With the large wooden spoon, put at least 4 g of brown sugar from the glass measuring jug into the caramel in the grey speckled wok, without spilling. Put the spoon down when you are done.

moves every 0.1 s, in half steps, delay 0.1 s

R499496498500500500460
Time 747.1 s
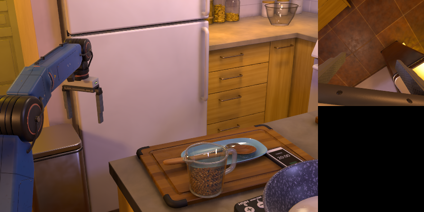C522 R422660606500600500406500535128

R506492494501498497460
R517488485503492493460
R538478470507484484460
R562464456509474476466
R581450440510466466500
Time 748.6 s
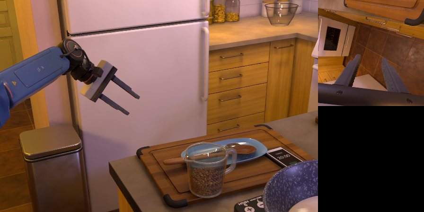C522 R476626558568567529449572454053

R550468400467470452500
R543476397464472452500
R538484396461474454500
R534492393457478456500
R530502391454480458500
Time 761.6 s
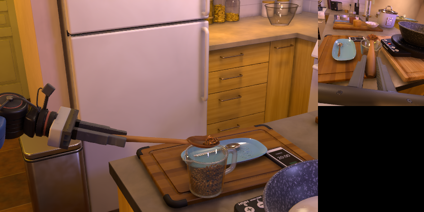C522 R476612469596527504504501400023

R506470494501502497500
R515464486500504496500
R525458476500506496500
R537458464500510496500
R546460456500512496500
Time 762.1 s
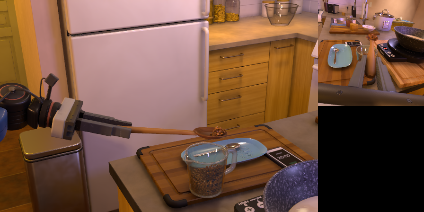C522 R481603465597526501501501400023

R555462451499514494500
R560462448499514494500
R561466447500514496500
R560466445500516496500
R562472444500516496500
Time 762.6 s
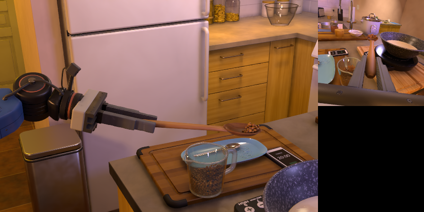C522 R497594452597523489489500401023

R565476445500516496500
R567484444501516497500
R568490443501514497500
R570498442499514498500
R570502442499516498500
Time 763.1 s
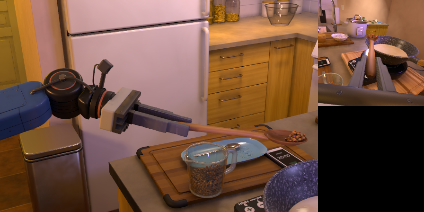C522 R515590437595521476476501403023

R572502441499516498500
R572502441499516498500
R571502443502516499500
R566502446503516498500
R554500454510514497500
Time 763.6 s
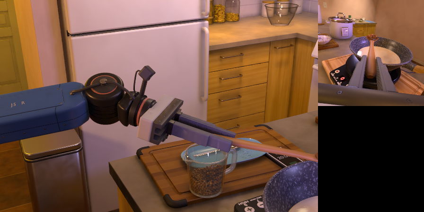C522 R537592421590521462460502408023

R540500462519512496500
R522496470527508495500
R508496479536506494500
R500492484541508491500
R498494489545508489500
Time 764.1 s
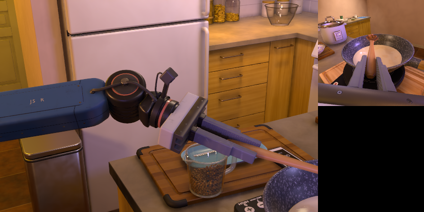C522 R543592414588528461454525415023

R498494492550510486500
R497492495554510481500
R498492497558512479500
R498490497558516477500
R501490497558516477500
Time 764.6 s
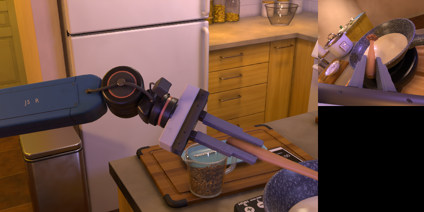C522 R544591413589533468454569444023

R501490497560516476500
R498490497560516476500
R497492495557516478500
R497492495549514480500
R497492495539510484500
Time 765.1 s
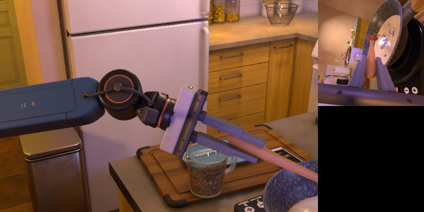C522 R544590412591530472468595497023

R497492495526506489500
R497494495516504492500
hold
hold
hold
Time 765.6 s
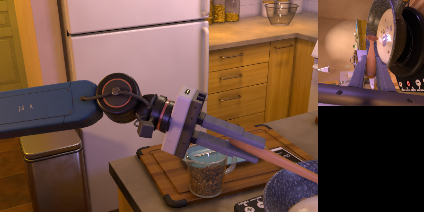C522 R544590411592529473475595516023

hold
hold
hold
hold
hold
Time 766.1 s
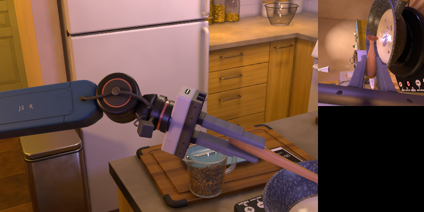C522 R544590411592529473475596516023

R495492503496498500500
R492486510489494504500
R488476519476488510500
R484468528463482513500
R479464538454478516500
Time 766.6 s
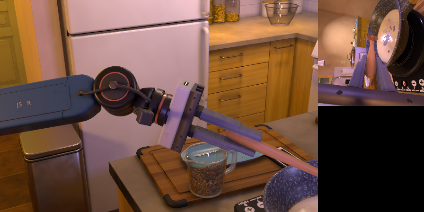C522 R543587415592530475469595501023

R475466548446474519500
R472474559440470517500
R467482566438466516500
R466488572435464516500
R466492576432464515500
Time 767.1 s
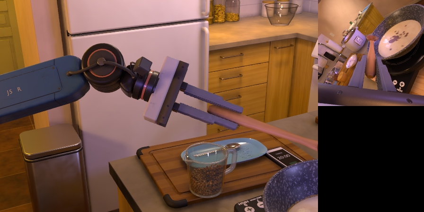C522 R536581430593534482463574444023

R466492576432464515500
R466490576437464515500
R470498574445466510500
R472512573456470505500
R473532572471474501500
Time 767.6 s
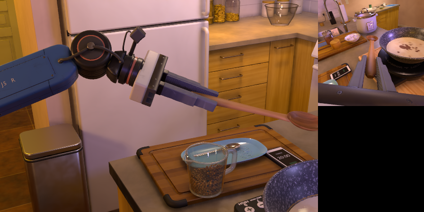C522 R528581451593536491482524405023

R475546571482478497500
R474552569487480494500
R474554569490480495500
R477556570491480493500
R477558567491480493500
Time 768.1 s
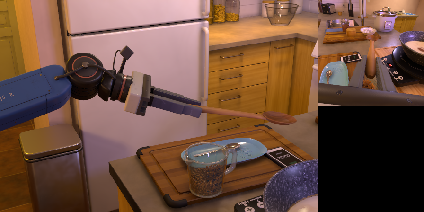C522 R521595470595532504501508400023

R478560564492482495500
R480564561492484495500
R483570557495486496500
R486578550499488494500
R487584548501488495500
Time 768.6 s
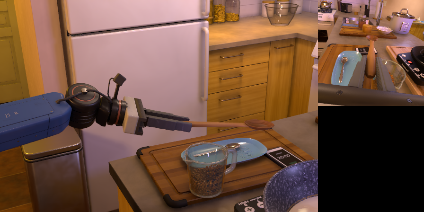C522 R516616489595527516517500401023

R487586545500490496500
R488582538500492496500
R491574531501492497500
R493560523501494497500
R495550515
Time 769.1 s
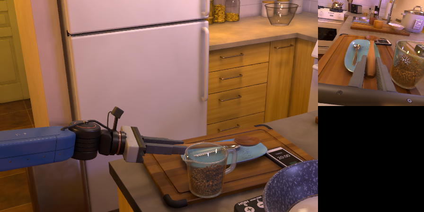C522 R514636498594523523524500403023

R497536507500498500500
R497524499
R496514498
R497508499
hold
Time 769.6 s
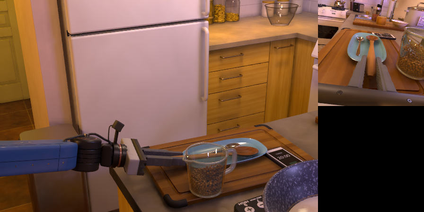C522 R513645500594523525525500403023

hold
hold
R499496498500500500531
hold
hold
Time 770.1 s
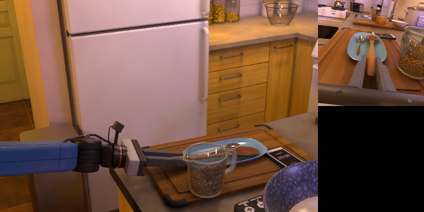C522 R514645499594523525525500403023

hold
hold
hold
R493492497
R484486496
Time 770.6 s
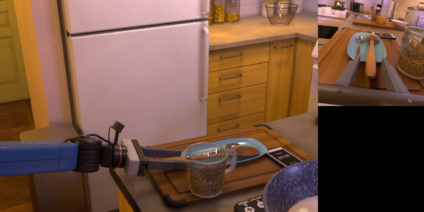C522 R514645499594523524525500403054

R470472492
R453456488
R441444484
R431434483
R429426482
